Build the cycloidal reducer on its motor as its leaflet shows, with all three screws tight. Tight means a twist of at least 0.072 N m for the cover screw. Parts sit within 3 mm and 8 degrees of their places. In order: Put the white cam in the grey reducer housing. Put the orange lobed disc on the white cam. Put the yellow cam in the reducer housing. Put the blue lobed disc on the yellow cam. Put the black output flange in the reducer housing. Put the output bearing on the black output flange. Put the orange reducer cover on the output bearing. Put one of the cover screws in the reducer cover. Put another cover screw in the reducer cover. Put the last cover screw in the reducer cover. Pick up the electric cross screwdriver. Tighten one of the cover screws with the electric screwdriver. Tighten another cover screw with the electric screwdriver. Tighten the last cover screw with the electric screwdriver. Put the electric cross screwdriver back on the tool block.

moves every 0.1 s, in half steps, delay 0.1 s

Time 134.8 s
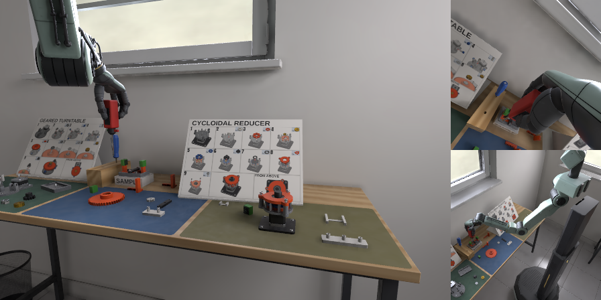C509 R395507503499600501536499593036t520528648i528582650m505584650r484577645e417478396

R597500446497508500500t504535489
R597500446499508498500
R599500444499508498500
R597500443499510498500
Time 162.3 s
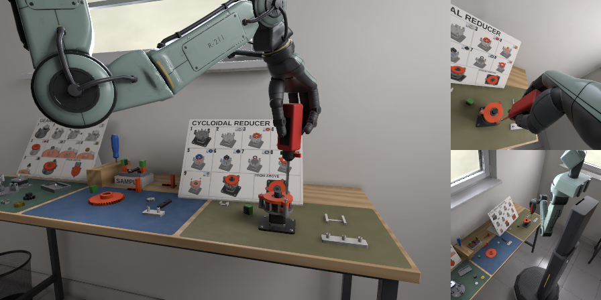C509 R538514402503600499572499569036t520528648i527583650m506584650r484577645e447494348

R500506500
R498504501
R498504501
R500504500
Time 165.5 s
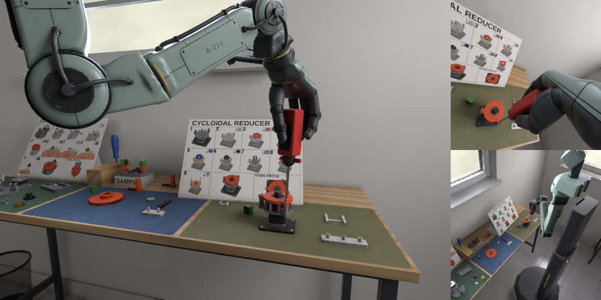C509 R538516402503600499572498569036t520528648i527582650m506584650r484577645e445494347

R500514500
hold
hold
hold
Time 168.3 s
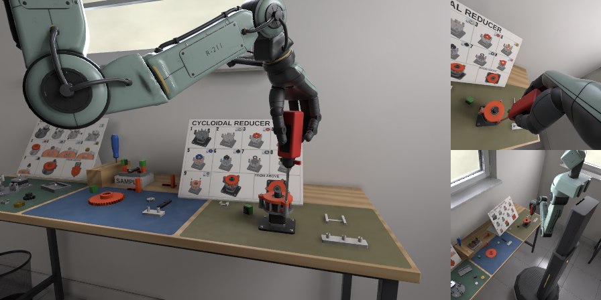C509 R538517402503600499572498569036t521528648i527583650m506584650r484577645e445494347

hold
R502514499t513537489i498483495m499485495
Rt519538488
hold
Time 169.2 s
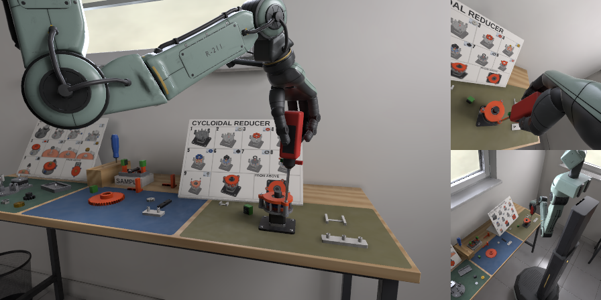C509 R538517402504600499570498571036t511526648i527578649m507585650r484577645e445494347

R500502500498476501500
R501500502500470500500t522539487
R501498502500468500500
R501498502500472500500
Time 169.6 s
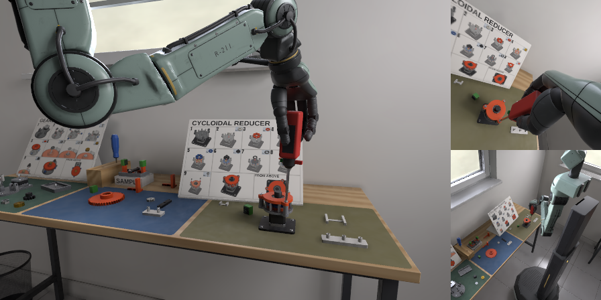C509 R538517402504600500554498584036t520527648i527581650m507583650r484577645e450494348

R500496503501476502500t513538487i499480494m499487495
R500496503501482502500
R500496500500488500500t508536487i499478493
R500496500500492500500t506536488
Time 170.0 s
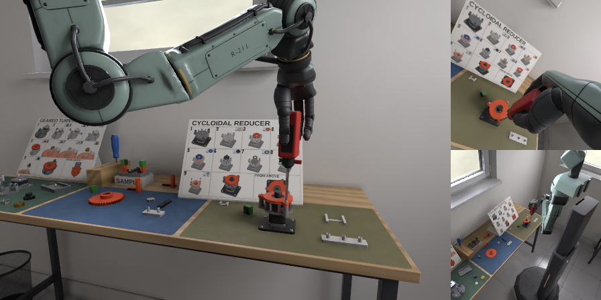C509 R538517402503600500537499593035t527528648i526583650m505582649r484577645e454493349

R498496501500494500500
Rt503535488
R500496500502500499500
Rt501535488
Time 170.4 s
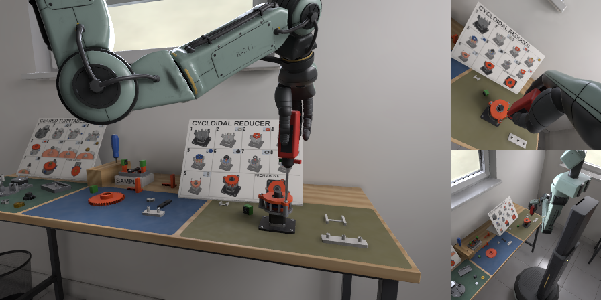C509 R538517402503600500533499594035t528528648i526583650m505581649r484577645e455493349

hold
R500496500500500500500
R500496500500494500500t500535488
R500496500500490500500
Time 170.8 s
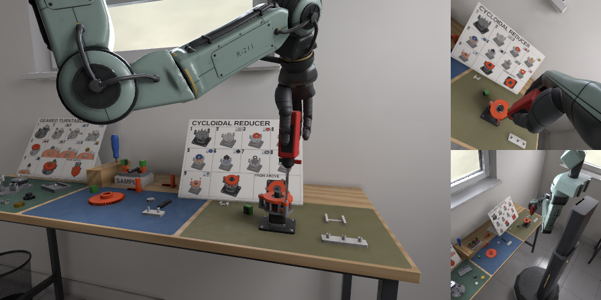C509 R538517402503600500532499595035t527528648i525583650m505581649r484577645e455493349

Rt499535488
hold
Rt498534488
hold
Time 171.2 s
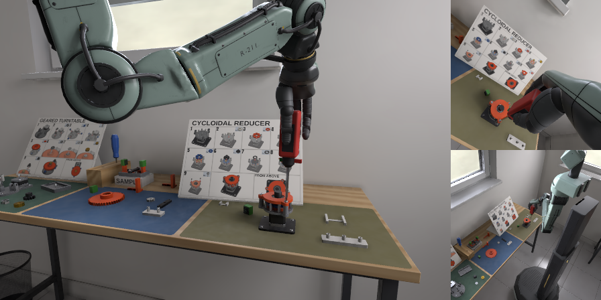C509 R538517402503600500528499596035t526528648i525583650m505581649r484577645e456493349

Rt497534488
hold
hold
R498500501
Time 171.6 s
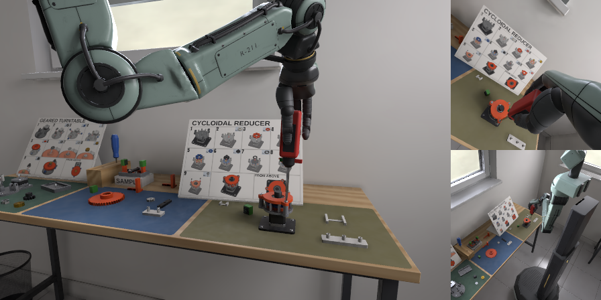C509 R538517402503600500528499596035t523528648i525583650m505582650r484577645e456493349

hold
R500498500t499534488m501487495
hold
hold
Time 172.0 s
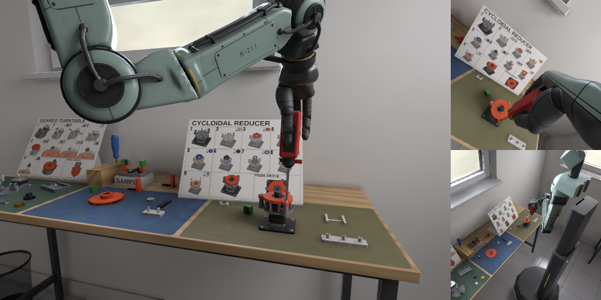C509 R538517402503600500528499596035t522528648i525583650m505583650r484577645e456493349

R500490500t499535488
R495480504
R472470519
R448466537
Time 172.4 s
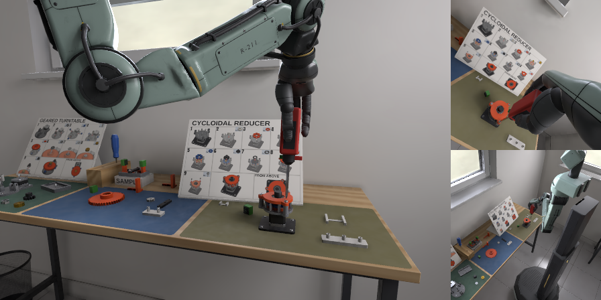C509 R536513404503600500528499596036t521528648i525583650m505583650r484577645e456493350

R426476552t500534489
R412490560
R408498564502502499500
R409500562
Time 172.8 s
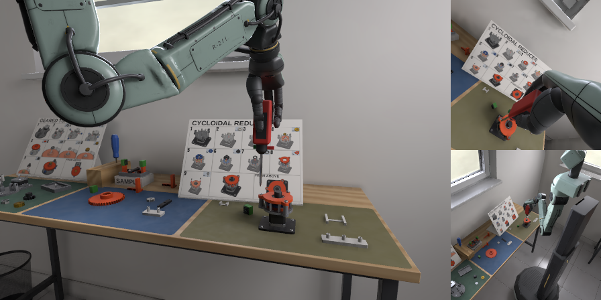C509 R518511416504600500529499596036t520528648i525582650m505583650r484577645e445494349

R411500561
R412498563501500502500
R410498564
R410498564
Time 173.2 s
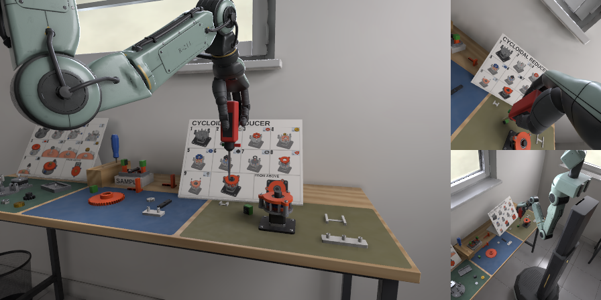C509 R498511430504600500530499595036t519528648i525582650m505583650r484577645e438495346

R409498562503502500500
R409498562
R410498564
R410498564500500500500
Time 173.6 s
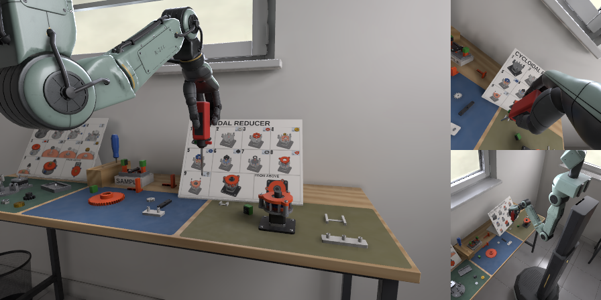C509 R477511444505600500531498595036t519528648i525582650m505583650r484577645e437495346

R410498564
R410498564501500502500
R412498563
R411498561501500502500
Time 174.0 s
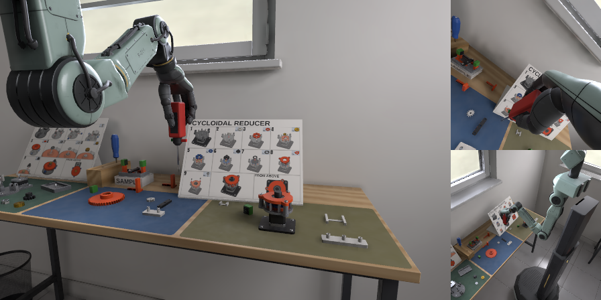C509 R457511458505600500532499595036t519528648i525582650m505583650r484577645e438494353

R409498562
R410498564
R412498563501502502500
R412496563
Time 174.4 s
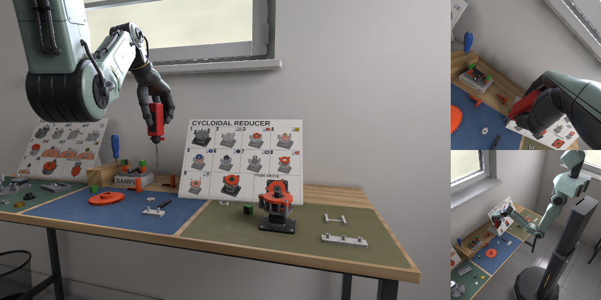C509 R437511472505600500532499595036t519528648i525582650m505583650r484577645e435493365

R409496562
R409496562502500499500
R412498563
R412498563
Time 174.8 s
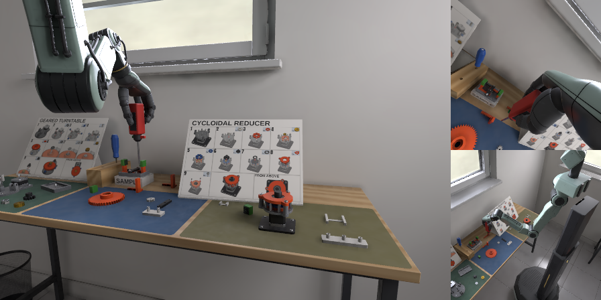C509 R417511485506600500533498594036t519528648i525582650m505583650r484577645e427488379

R410496564501500502500
R410496564501502502500
R411496561
R411496561
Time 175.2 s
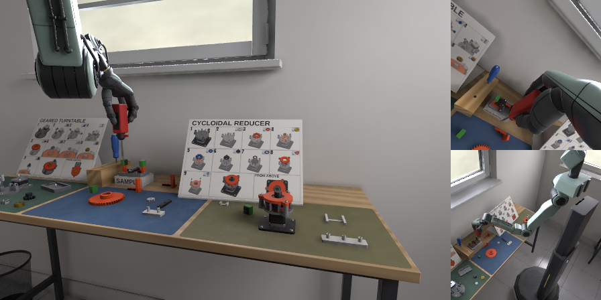C509 R397511499505600499534499594036t519528648i525582650m505583650r484577645e417480393

R414496561
R417498559
R426502552500502500500
R440506544
